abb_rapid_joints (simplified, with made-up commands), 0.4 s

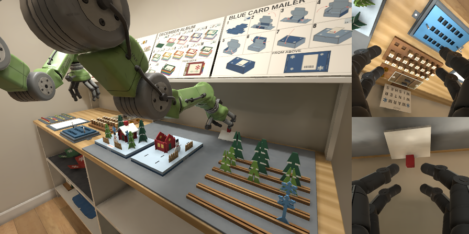R joints -7 26 2 61 151 48 99, 757 -165 98, 76 -10 -64, 12 99 -1, 31, tips 19 -23 146, 18 23 146, -18 23 146, -18 -24 147. L joints 39 -11 54 85 68 -157 -29, 412 465 235, 17 13 -98, -53 85 2, 85, tips 18 50 147, 18 -51 146, -18 -51 146, -18 51 146. Torso joints 798. Base. Camera 36 -446 348, 75 61 -27, 62 -78 -5
T_ROB_R: MoveAbsJ [-6.7,25.6,2.3,61.5,151.0,47.9,98.7], v10, fine, tool0;
T_ROB_R: g_MoveTo 30.6;
T_ROB_R: Set_thumb [18.7,-23.3,146.2];
T_ROB_R: Set_index [18.4,23.3,146.1];
T_ROB_R: Set_middle [-18.4,23.1,146.2];
T_ROB_R: Set_ring [-18.4,-23.5,146.5];
T_ROB_L: MoveAbsJ [39.1,-10.8,54.0,85.2,68.3,-157.2,-29.2], v10, fine, tool0;
T_ROB_L: g_MoveTo 85.0;
T_ROB_L: Set_thumb [18.2,50.3,146.8];
T_ROB_L: Set_index [18.4,-50.8,146.4];
T_ROB_L: Set_middle [-18.4,-50.8,146.4];
T_ROB_L: Set_ring [-18.4,50.7,146.4];
Set_torso [797.7];
Set_base [0.0,0.0,0.0];

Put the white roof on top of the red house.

T_ROB_R: MoveAbsJ [-6.2,32.1,-0.9,53.1,151.3,42.1,102.7], v100, fine, tool0;
T_ROB_R: Set_thumb [18.7,-23.4,146.2];
T_ROB_R: Set_index [18.4,23.4,146.0];
T_ROB_R: Set_middle [-18.4,23.2,146.1];
T_ROB_R: Set_ring [-18.4,-23.6,146.5];
T_ROB_L: MoveAbsJ [39.1,-10.7,53.9,85.2,68.2,-157.1,-29.2], v10, fine, tool0;
T_ROB_L: g_MoveTo 84.5;
T_ROB_L: Set_thumb [18.0,49.5,146.5];
T_ROB_L: Set_index [18.4,-50.7,146.1];
T_ROB_L: Set_middle [-18.4,-50.7,146.1];
T_ROB_L: Set_ring [-18.4,50.7,146.1];
